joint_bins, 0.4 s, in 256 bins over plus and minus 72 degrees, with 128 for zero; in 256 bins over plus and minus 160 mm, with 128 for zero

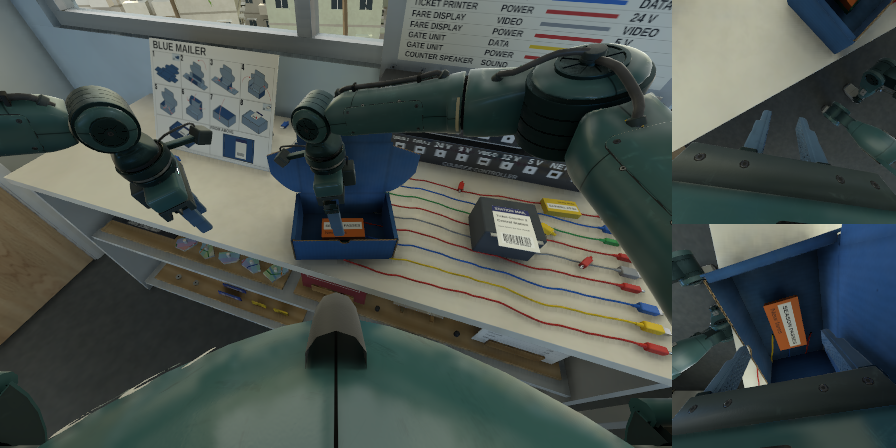R joints 96 4 -109 74 98 -83 -21, 489 -6 848, 0 -17 -99, 100 -2 0, 100. L joints 114 60 -122 116 94 -65 -9, 432 249 890, 13 -13 -98, -87 -49 -5, 36. Torso joints 334. Base. Head 0 50. Camera 106 0 1258, 64 0 -77, 0 -100 0

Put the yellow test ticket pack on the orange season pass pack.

138 161 125 161 125 134 152 253 128 128 128 128 128 128 128 83 127 128 128 128 128 128
